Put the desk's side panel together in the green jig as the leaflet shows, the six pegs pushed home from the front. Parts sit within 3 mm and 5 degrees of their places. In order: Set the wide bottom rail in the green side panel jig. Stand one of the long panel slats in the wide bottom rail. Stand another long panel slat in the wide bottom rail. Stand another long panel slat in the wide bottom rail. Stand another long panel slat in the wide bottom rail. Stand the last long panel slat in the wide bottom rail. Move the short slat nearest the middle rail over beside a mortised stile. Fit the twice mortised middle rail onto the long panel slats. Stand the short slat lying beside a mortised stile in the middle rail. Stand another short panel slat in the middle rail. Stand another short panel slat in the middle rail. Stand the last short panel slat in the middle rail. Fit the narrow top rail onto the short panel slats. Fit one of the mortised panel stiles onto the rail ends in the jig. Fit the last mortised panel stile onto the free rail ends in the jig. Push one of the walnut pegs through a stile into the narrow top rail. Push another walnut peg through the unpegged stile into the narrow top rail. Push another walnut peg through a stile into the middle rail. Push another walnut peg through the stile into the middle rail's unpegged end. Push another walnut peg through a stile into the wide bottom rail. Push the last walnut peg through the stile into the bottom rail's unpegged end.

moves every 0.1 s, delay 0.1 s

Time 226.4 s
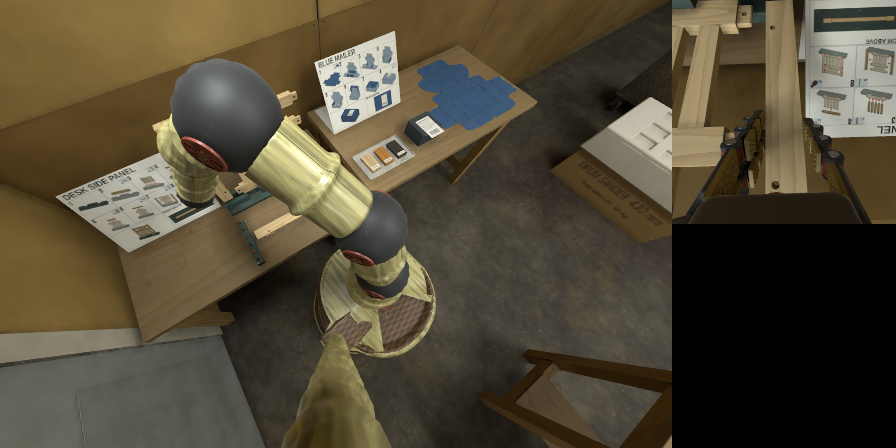C567 R380666373457559568416501445044e473544301

R503498501501500501500
hold
hold
hold
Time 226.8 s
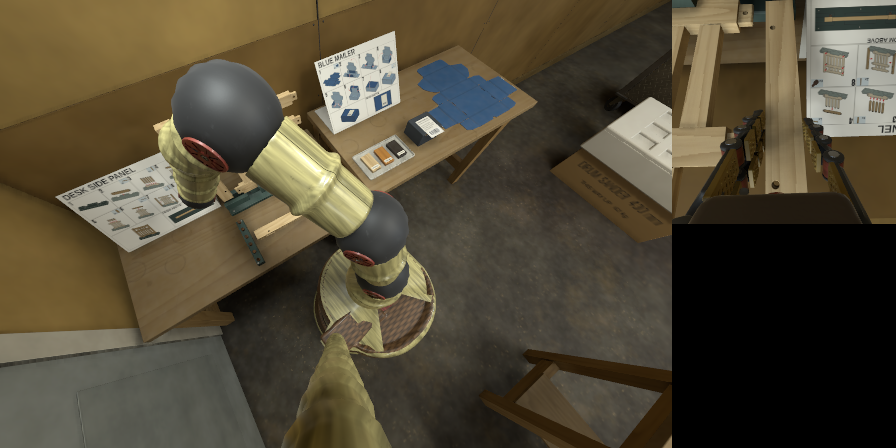C567 R380666373456559568416501445044e473545301

hold
hold
hold
R503497501
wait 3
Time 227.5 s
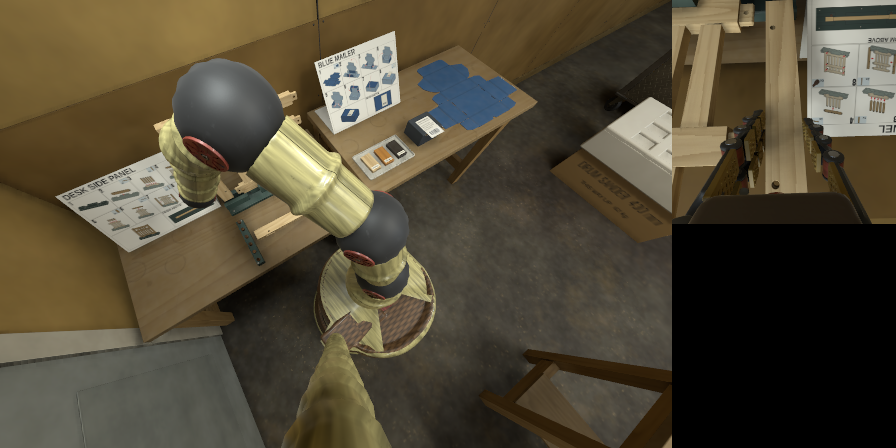C567 R381666374456559568416501445044e473545301

R502498500
R502500500
R503501500500500501500
R503502499
R502502499
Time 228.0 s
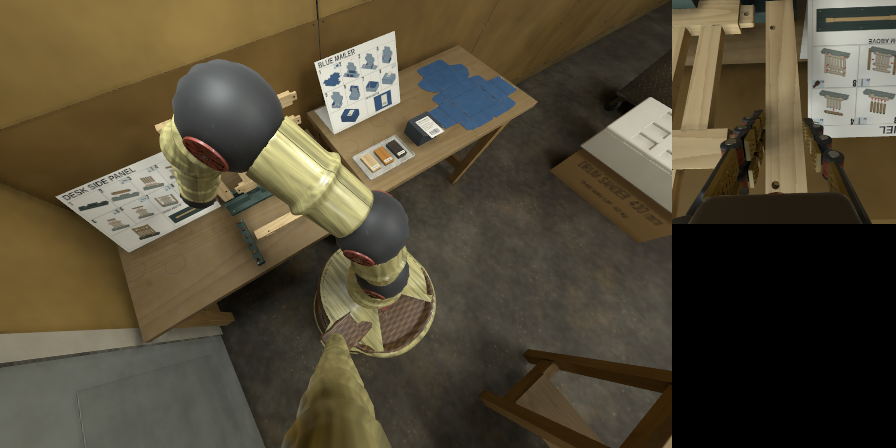C567 R381667374456559568416501445044e473545302

R502503499
R502503500
R502503500500500501500
R502503500
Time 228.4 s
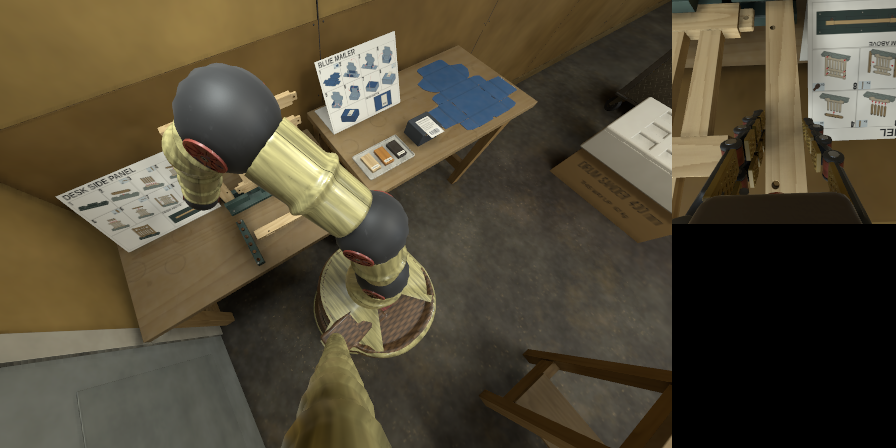C567 R381669374456558568416500445044e472546302

R501503500
R501503500
R501503500
R502502499
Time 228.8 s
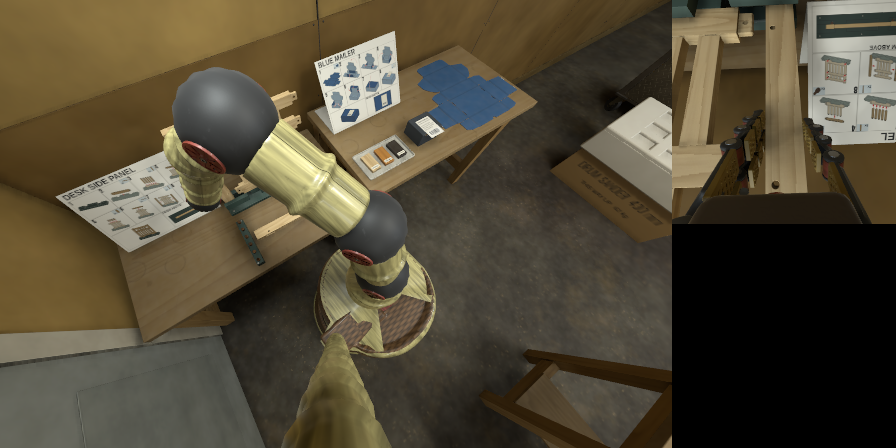C567 R381672374456559568416500445044e471548303

R502502499
R502503499
R502504500
R502503500
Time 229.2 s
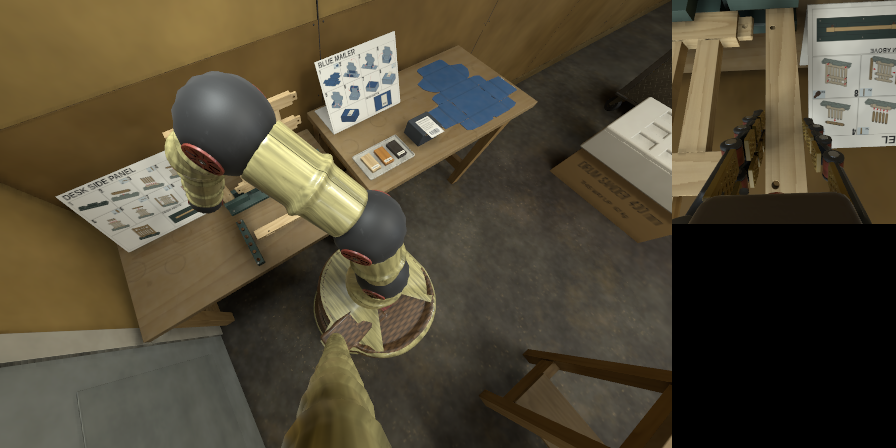C567 R381674374456558568416500445044e470549303

R502503500
R501503500
R501504499
R501502499
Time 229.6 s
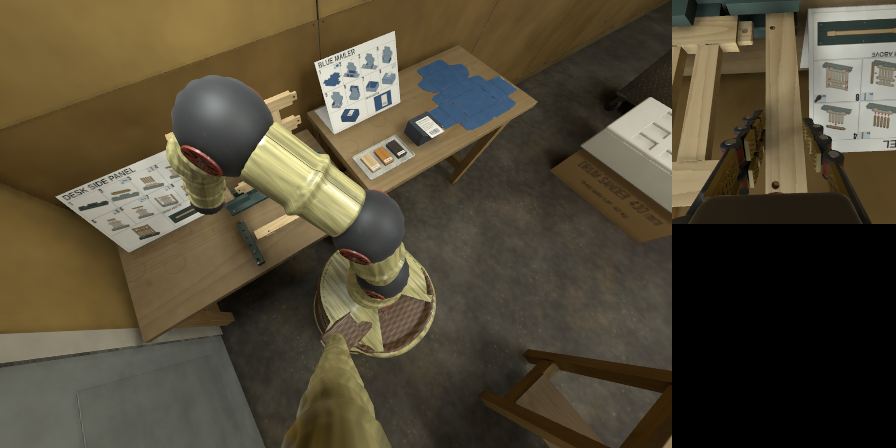C567 R381676374456559568416500446044e469550304

hold
R502499500
hold
hold
R502499500
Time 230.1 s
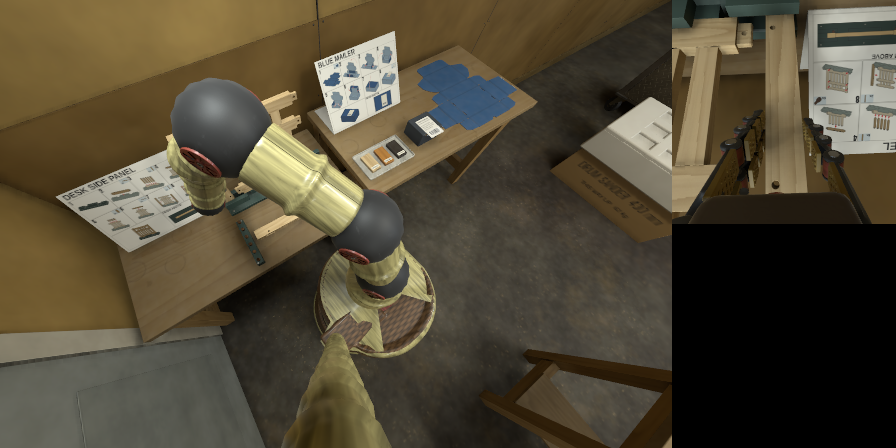C567 R381677374456558568416500445044e468551304

R504499502
R506499503
R507499504
R507499504
R507498503
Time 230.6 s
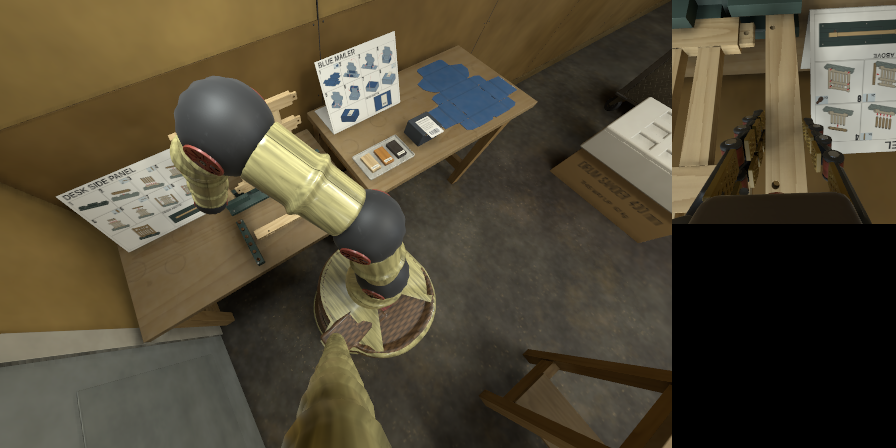C567 R382677375455558568416499445044e469551305

R507499504
R506498504
R506498504
R507498504
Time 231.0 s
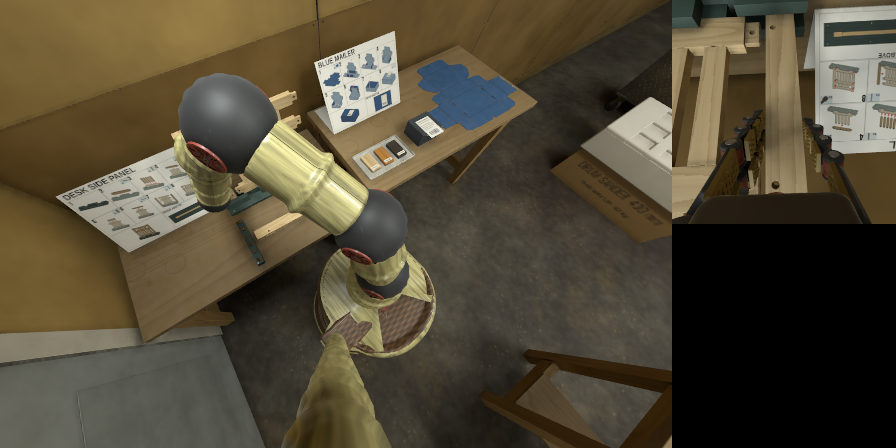C567 R384677376455558568416499445044e470550305

R507498503
R507498503
R506498503
R506498503500500499500
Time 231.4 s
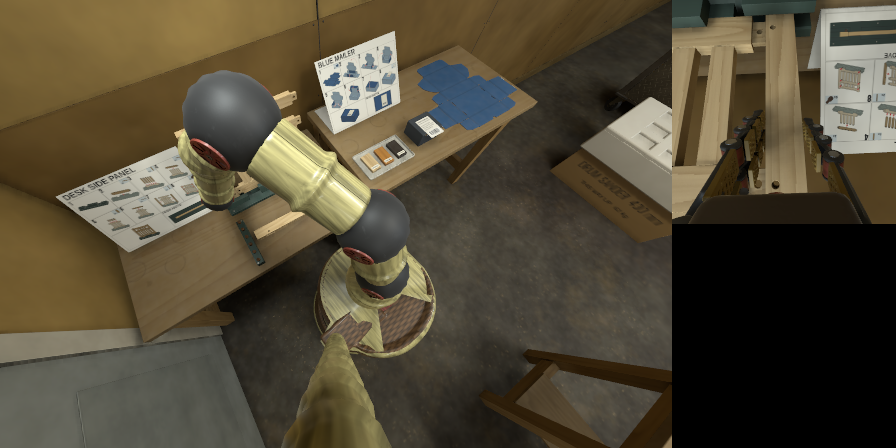C567 R386677377455558568416499445044e471550306

R506498503
R507498503
R507498503
R507498503
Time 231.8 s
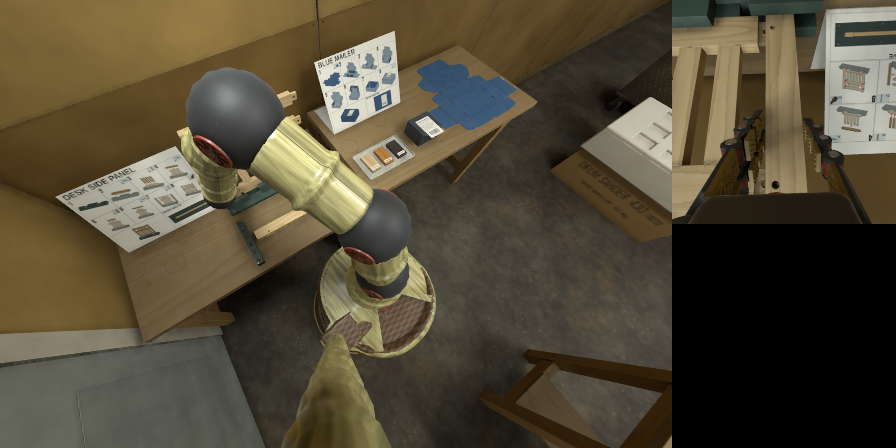C567 R388677379456559568416500445044e472550306

R506498503
R507498503
R506498503
hold
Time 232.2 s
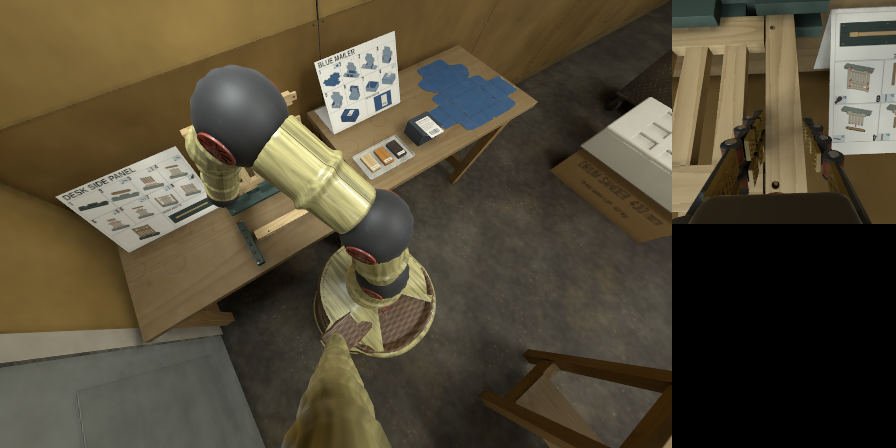C567 R390677380456559568416500445044e473549307

hold
hold
R502499501500501499511
hold
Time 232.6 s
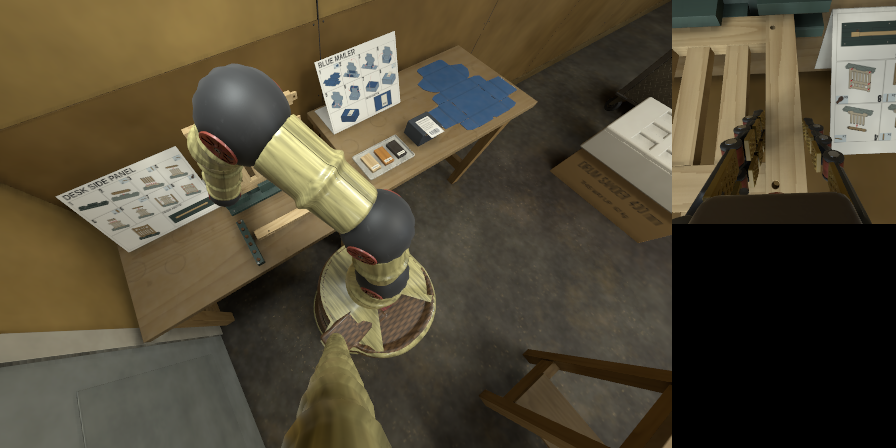C567 R391677380456559568416500445044e474549307

hold
R503499500
hold
hold
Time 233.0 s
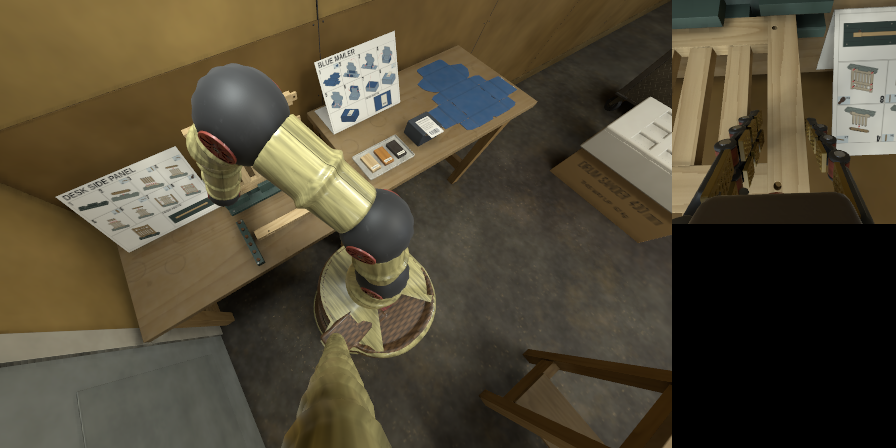C567 R391677381456559568416500446053e473549307

R502497497
R506491491
R512485484
R519479476499500500500
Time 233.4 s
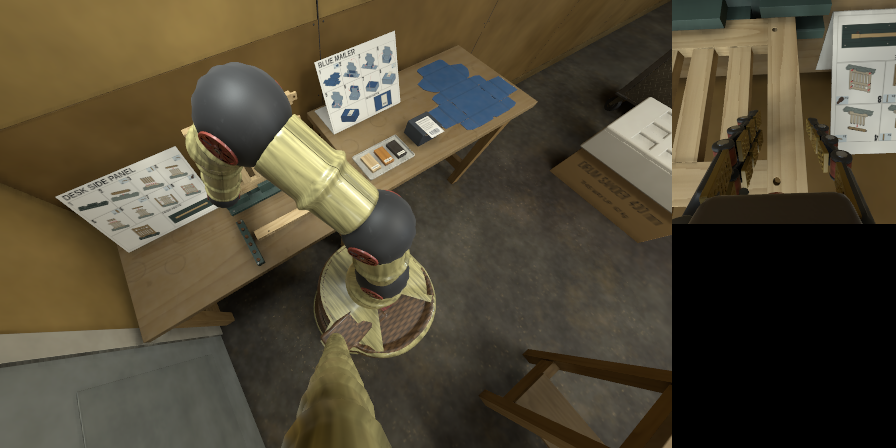C567 R392675378457559568416500446055e475548306

R523480475497502497500
R522490484493505491500
R518502494490507486500
R516510499488508484500
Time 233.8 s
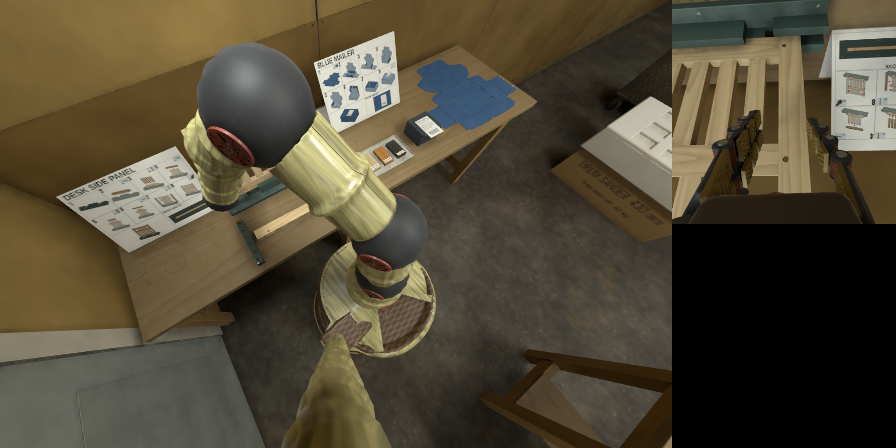C567 R400670371464566566414504449055e481540300

R516510499487508484500
R516509498485507486500
R517509498484507488500
R517510498482507490500
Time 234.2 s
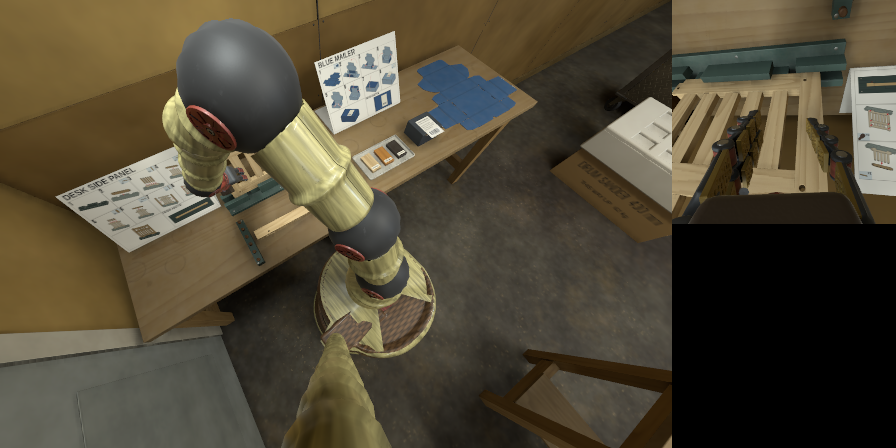C567 R407674370486583554411513457055e479537302

R518511498479508493500
R518512498476509496500
R520513498475511503500
R522515498478514513500
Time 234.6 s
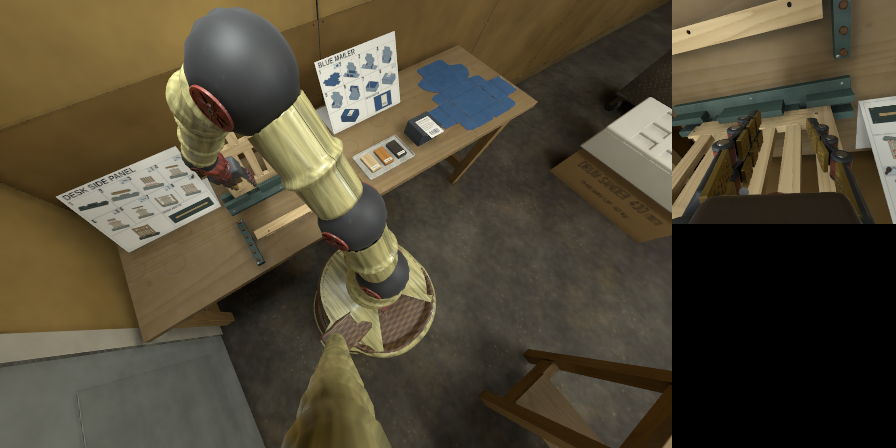C567 R414679368499596528407509464055e478538309

R525517499487519521500
R527517501501523525500
R526515501508524524500
R522513498509521521500
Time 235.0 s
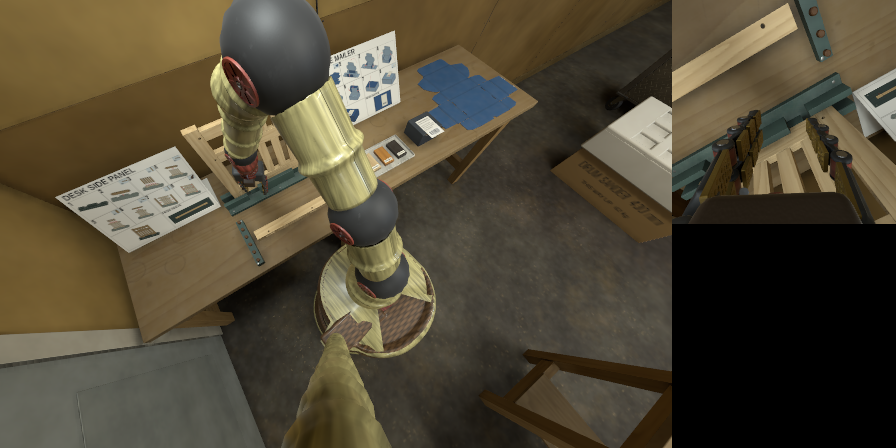C567 R423687368477595520403478491055e485537314

R519511500508519519500
R521513502506520521500
R525516502502521525500
R528517501494520527500
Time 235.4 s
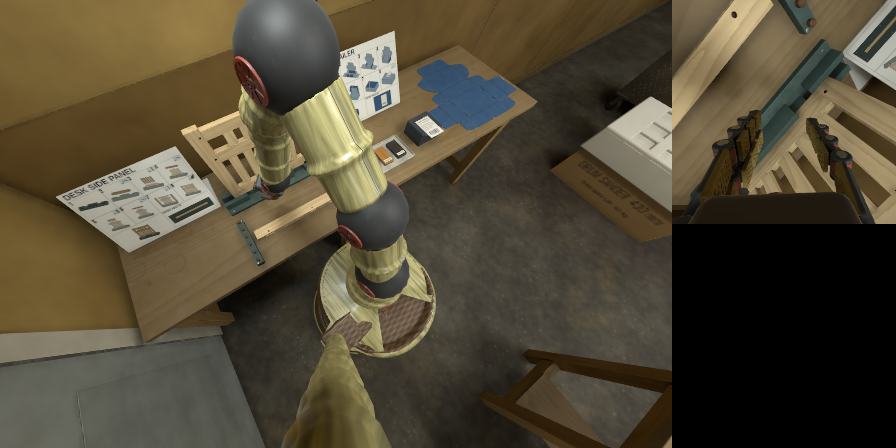C567 R430692368461585537412454511055e488537315

R527516499483517526500
R526516498473514521500
R526517497468511515500
R525516497467509508500
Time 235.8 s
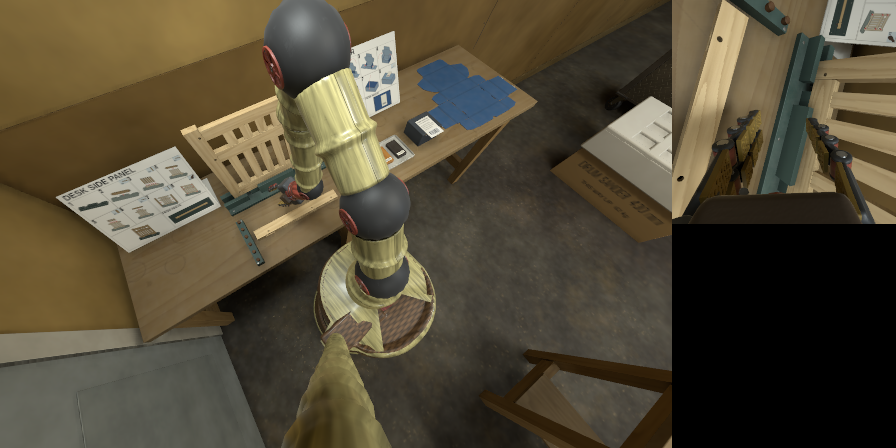C567 R441700368441576529441435548055e491544330

R524515497468506502500
R522514499469504498500
R522514499471502495500
R521514499473501492500
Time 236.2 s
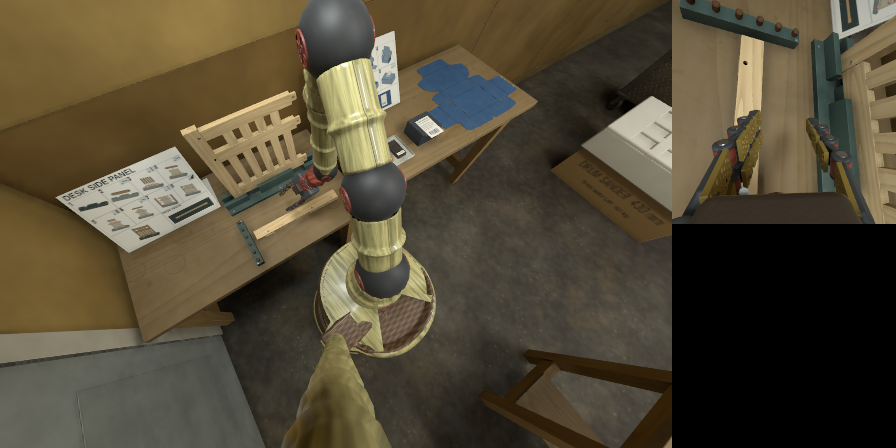C567 R450706366440580499448462577055e500548344

R520515499476500491500
R518517499478500491500
R514518499484500494500
R508517499492501497500
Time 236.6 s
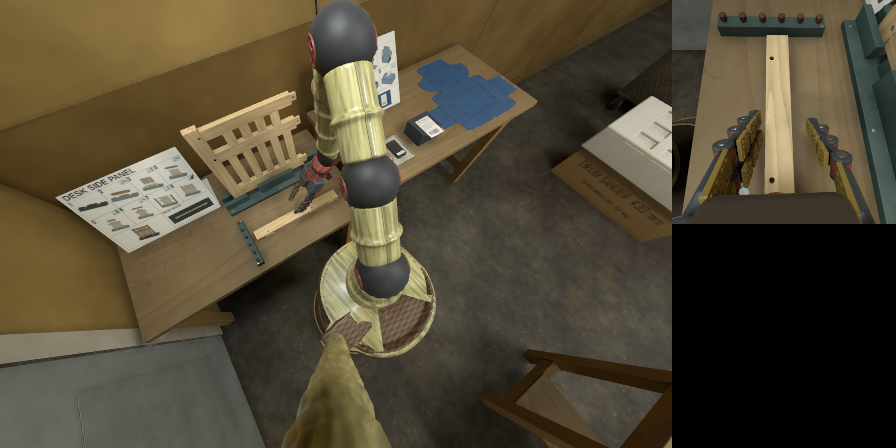C567 R457713365449581472446496584055e503555354

R503512498
hold
hold
hold
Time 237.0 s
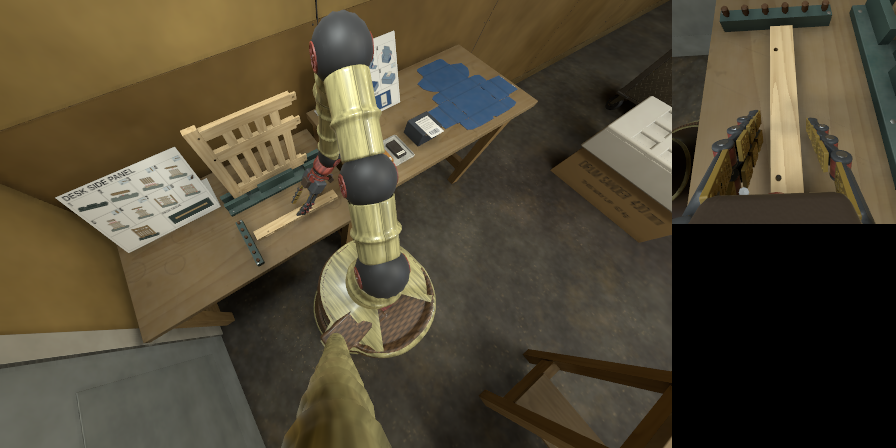C567 R459717365450581469447500585055e503561359

R500499500
hold
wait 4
R499499498
hold
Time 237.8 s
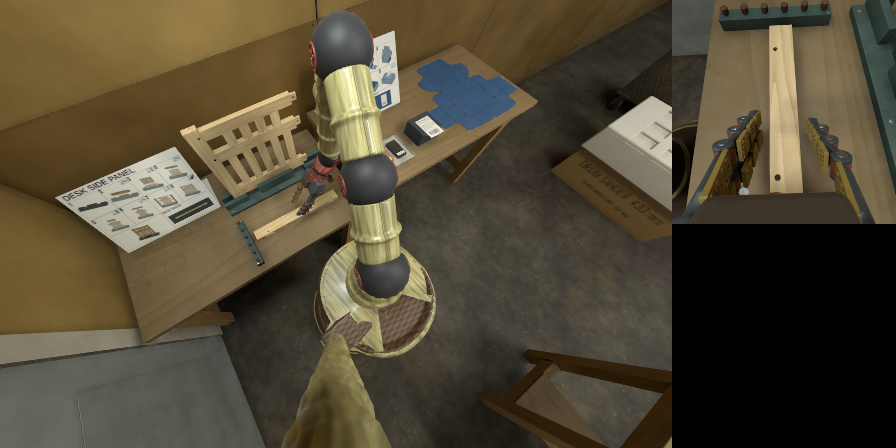C567 R459717365450581469447500585055e503561359

hold
R500498499
hold
R500500499
R500508499
R500517499
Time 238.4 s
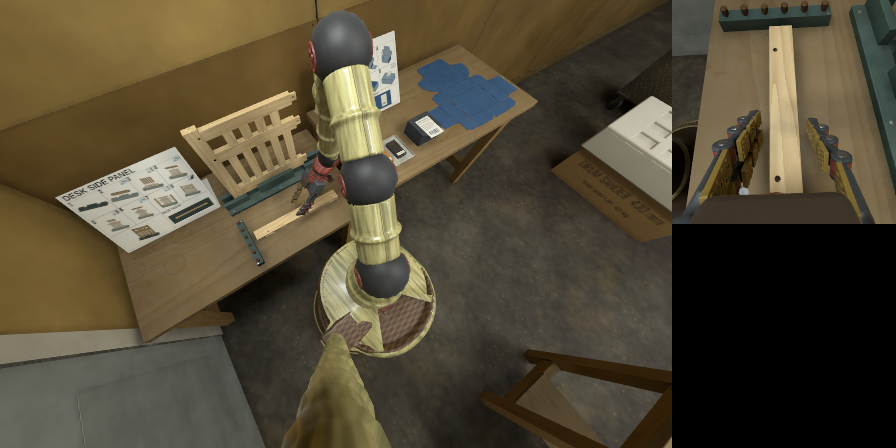C567 R458717365450581469447500585055e502561359

R500523499
R501524499
R501519498500500500500
R501511499
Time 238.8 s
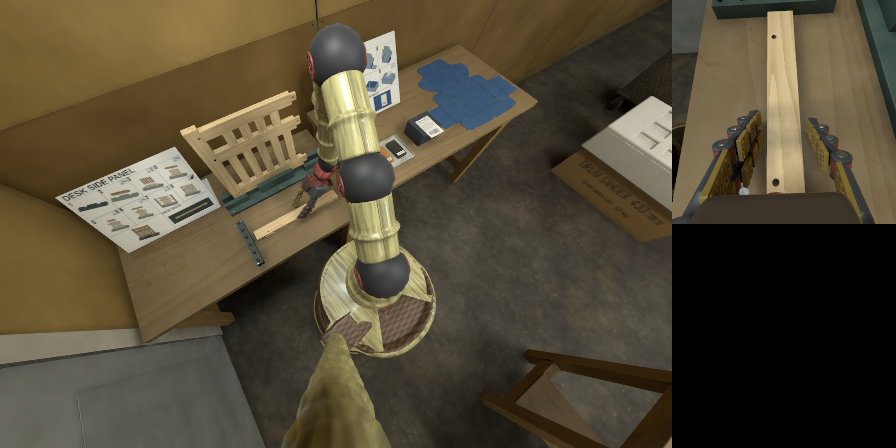C567 R458725365450581469447500585055e501568365

R500504499
hold
hold
R500499499500500500479
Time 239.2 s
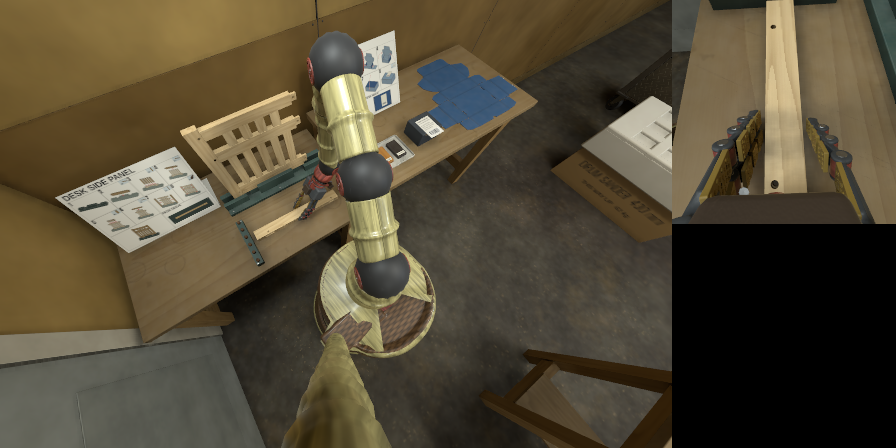C567 R458730365450581469447500585055e500571366

hold
hold
hold
R501498499
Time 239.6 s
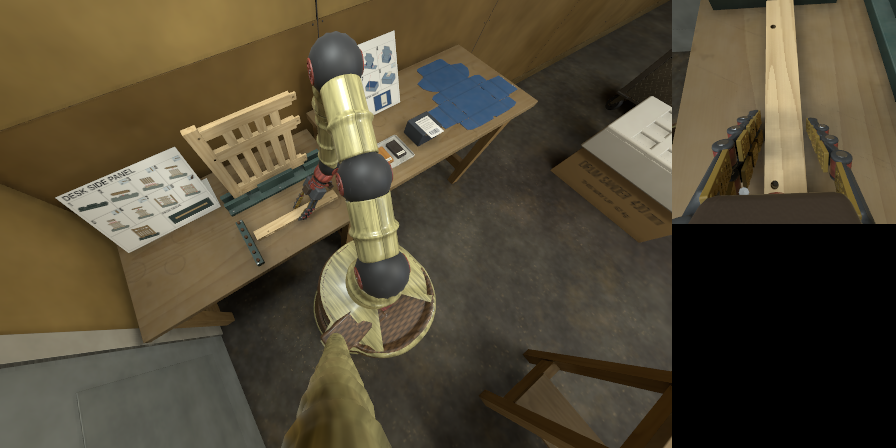C567 R458730365450581468447500585055e500572366

hold
hold
hold
hold
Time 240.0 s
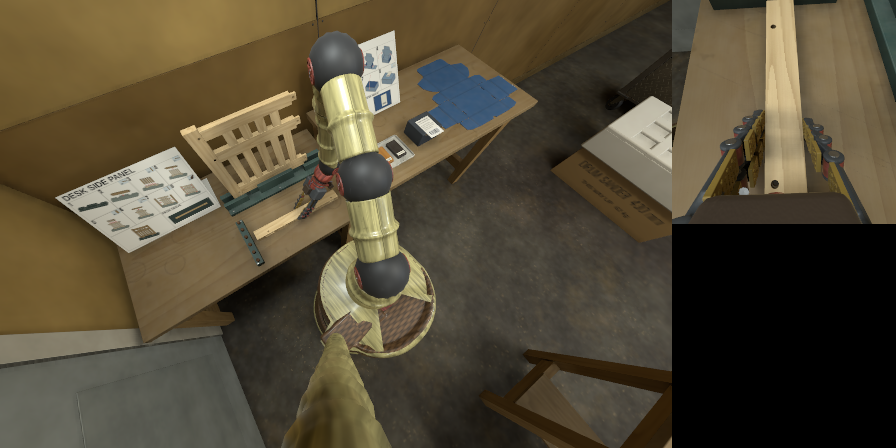C567 R458730365450581468447500585044e500572366

hold
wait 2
R500488499
R499476501502499501500
R498460505507496503500
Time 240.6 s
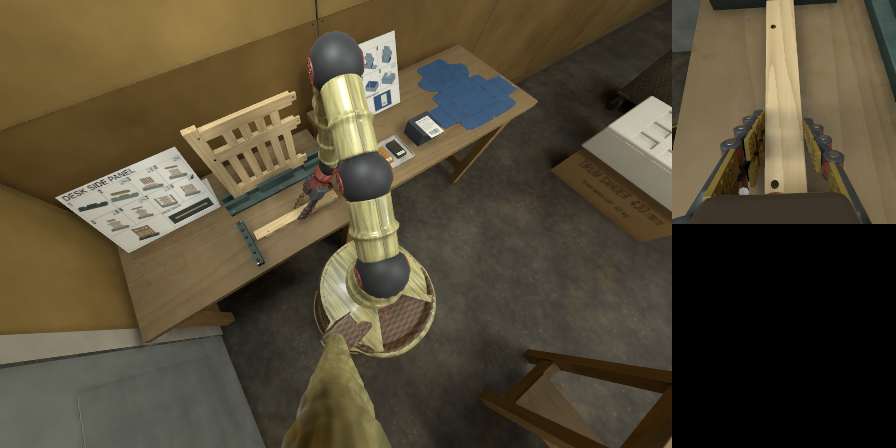C567 R458729365450581468447500585044e500571366

R496451510512493506500
R493448519520489509500
R492452524526486511500
R494456526530485510500
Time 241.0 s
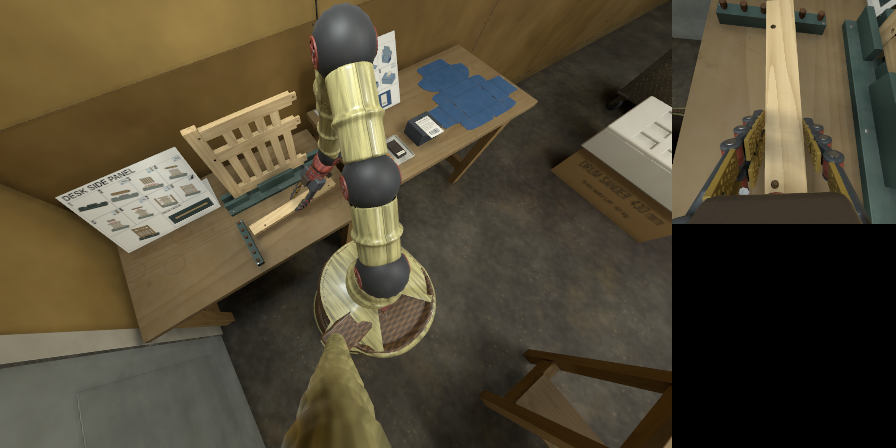C567 R457711370447582478440482578044e504555354

R498459525532485508500
R505462523533485505500
R513464520533486503500
R521466517533487500500
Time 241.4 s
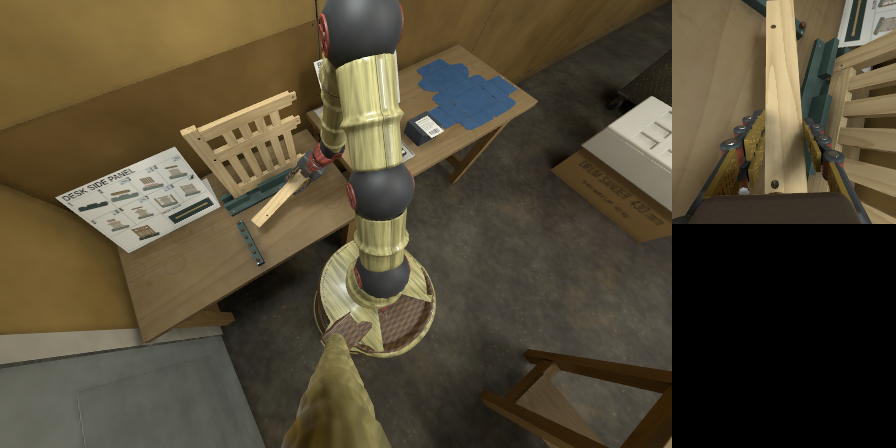C567 R456695380440580502429446546044e509543340

R527469515534488497500
R533472513534490494500
R537474511533491491500e516488471
R540474510532491487500e515488471
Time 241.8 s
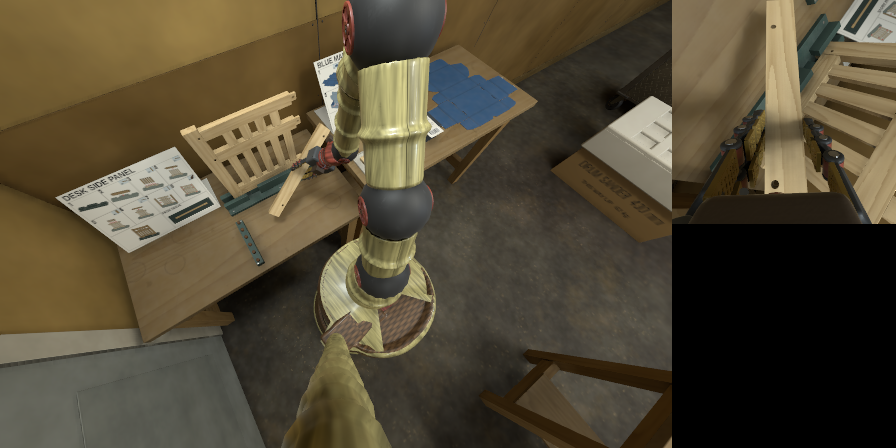C567 R466683387440574530423437504044e517535326

R541475511531491484500e513490471
R539475515530491482500
R534474522528490481500
R523473536525488480500
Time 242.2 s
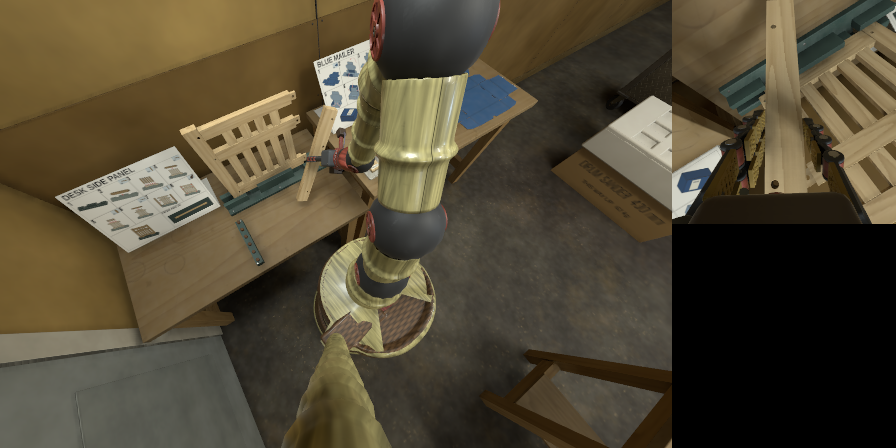C567 R481673392449568553414457472044e523530314

R510475548521487482500
R494479557514490487500
R481483558508495493500
R475486555504498497500
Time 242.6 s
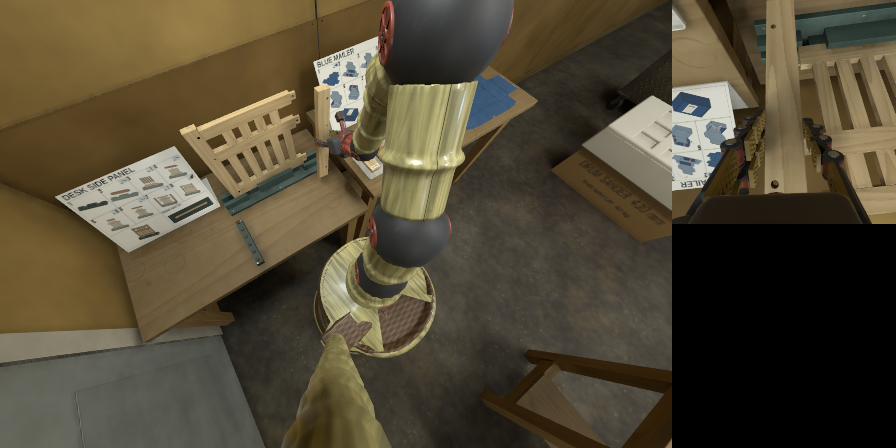C567 R487663411456560566415495448044e523530314

R475490549503499499500
R479497539502499500500
R483504529
R490508517
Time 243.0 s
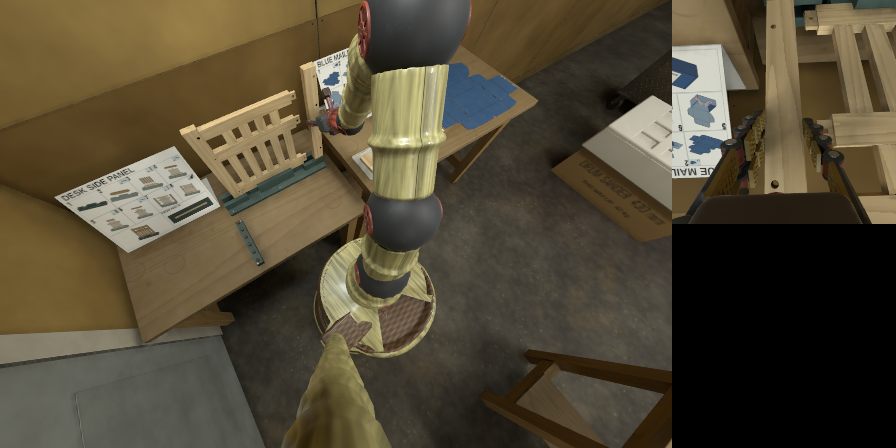C567 R478661431457560567416500446044e520534324

R495509507501499500500
R498506500
hold
hold
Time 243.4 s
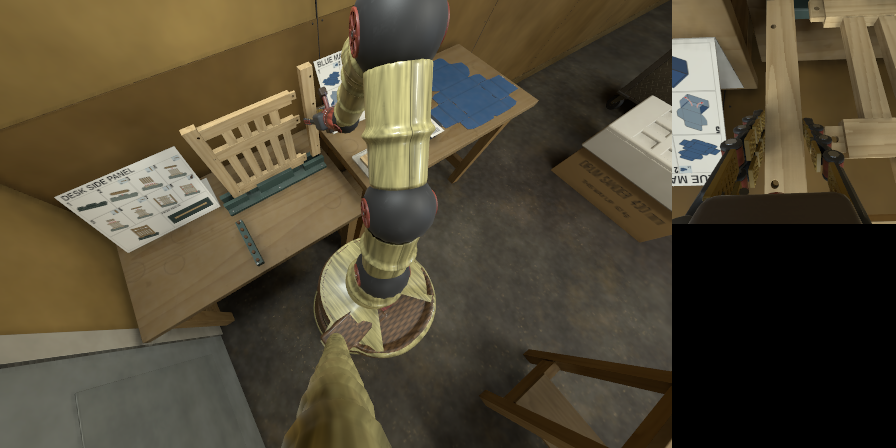C567 R476665436456559567416501445044e518538329

hold
hold
hold
hold
R500499498501501501500
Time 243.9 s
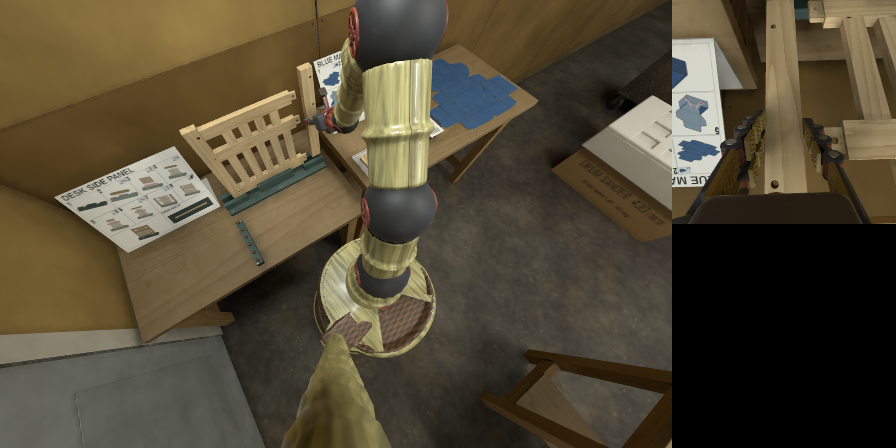C567 R476665436456559567416500445044e518538330

R500501498
R499503497
R499503498
R500503498
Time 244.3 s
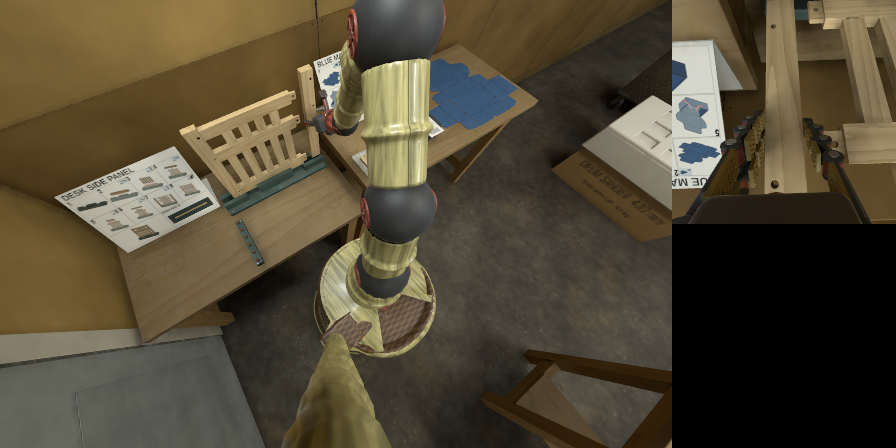C567 R475666436456559568416500446044e517539331

R500503499
R500503498
R500503498
R500503498
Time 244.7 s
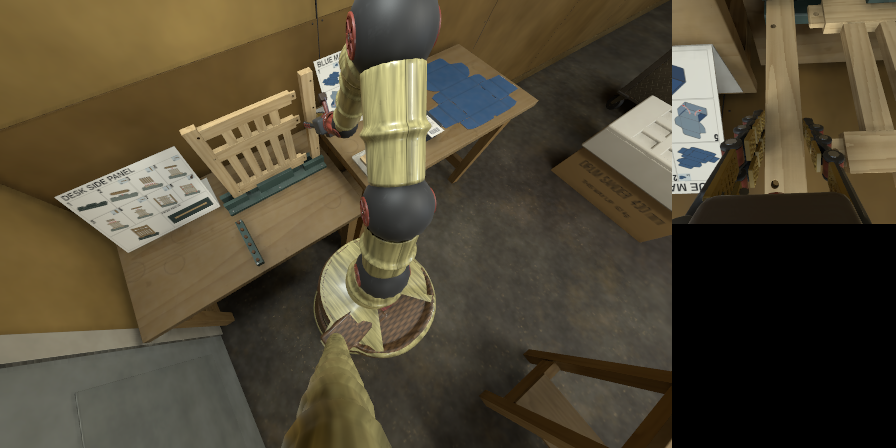C567 R475669436456559568416500446044e517540332

R500503499
R500503499
R500503499
R500503498
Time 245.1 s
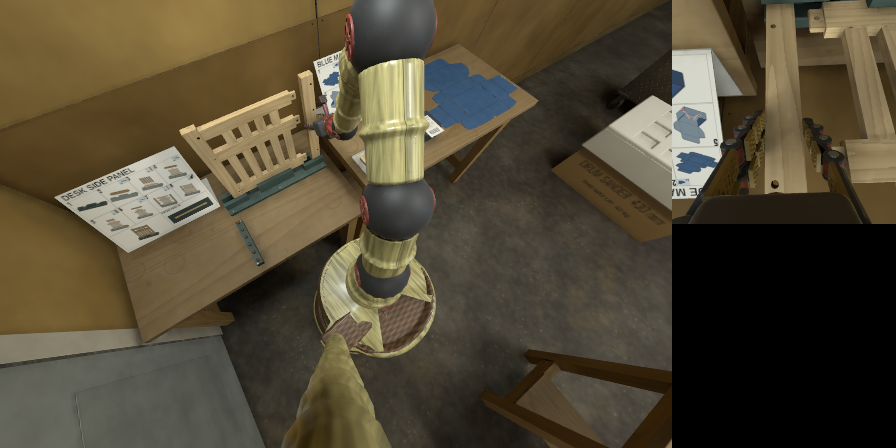C567 R475671436456559568416500446044e517541334

R500503498
R500503498
R500503498
R500503498
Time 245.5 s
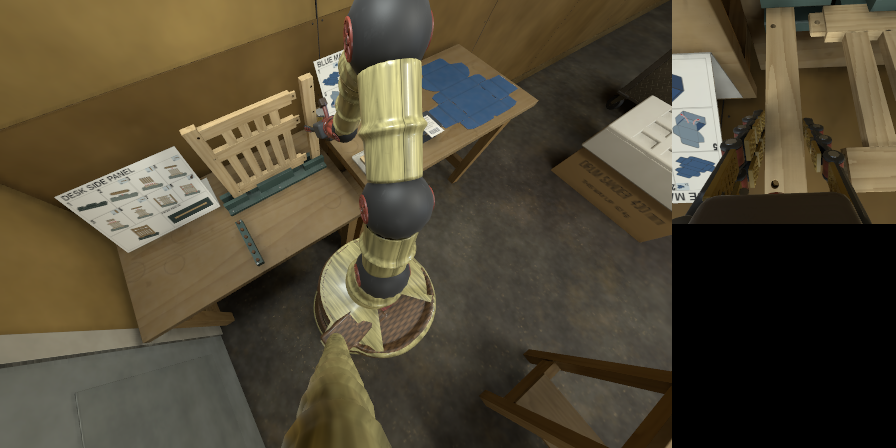C567 R475673436456559568416500446044e516543336

R500503499
R500502499
R500502499
hold
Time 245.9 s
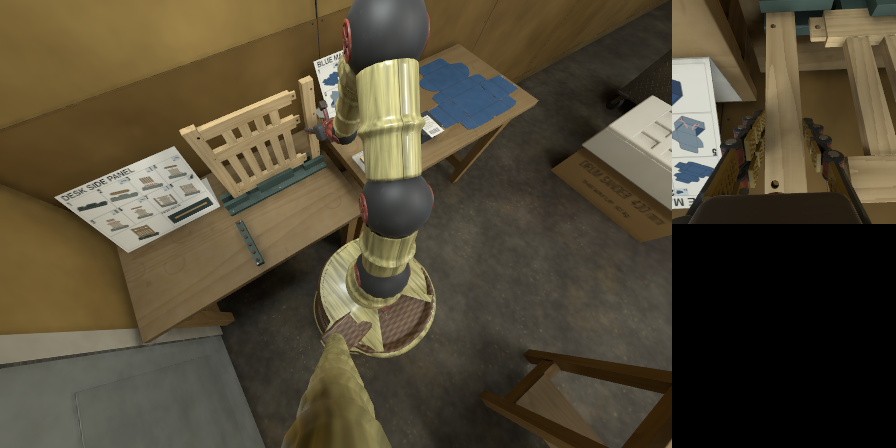C567 R475676436456559568416500446044e516544337

hold
hold
R500498499501500500513
hold
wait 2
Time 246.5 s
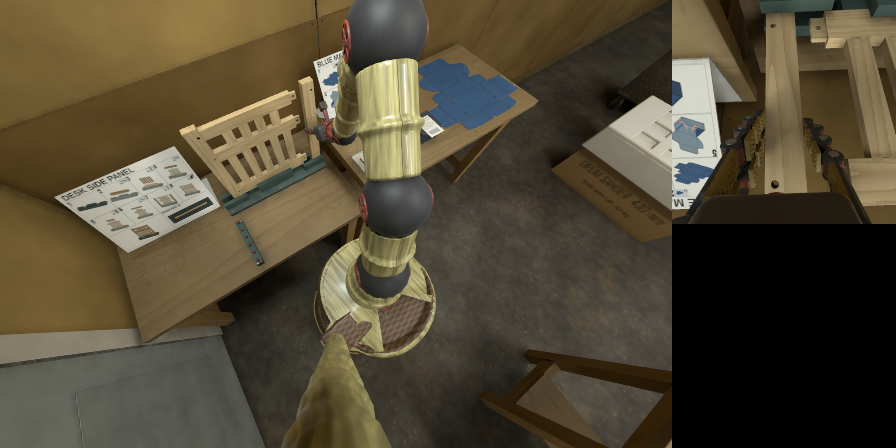C567 R475676436456559568416500446044e516545338

hold
R500499498
hold
hold
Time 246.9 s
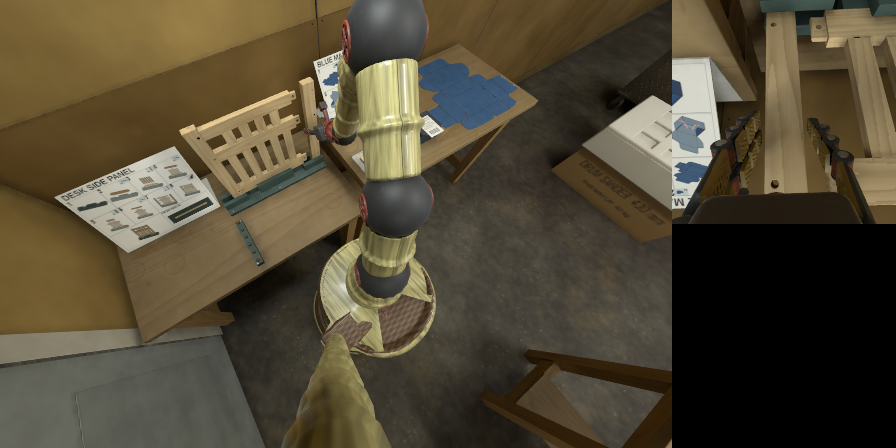C567 R475676436456558568416500446057e516545338

R503495495
R507490488
R507488487
R504492491
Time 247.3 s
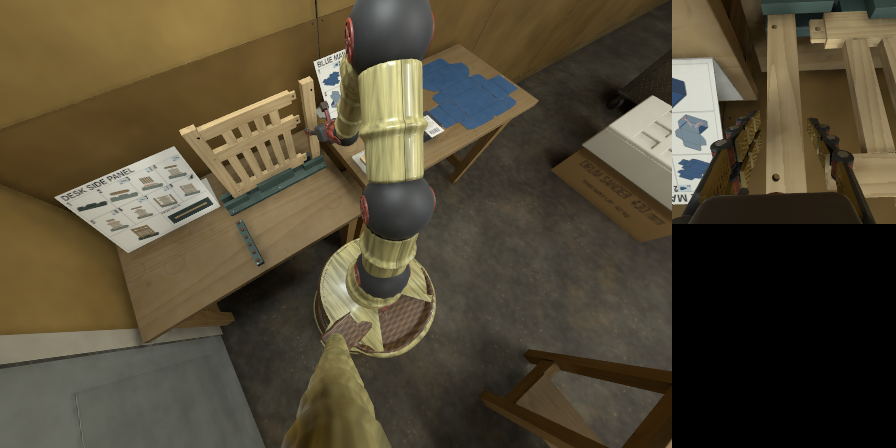C567 R477674433456558569416501446057e517543336

hold
hold
hold
hold
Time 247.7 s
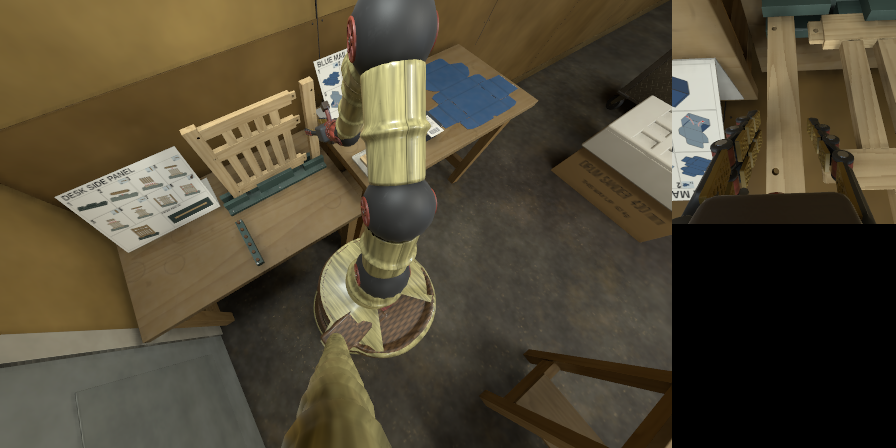C567 R477673433456558568416501446057e517542334

hold
hold
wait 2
Re502515477
hold
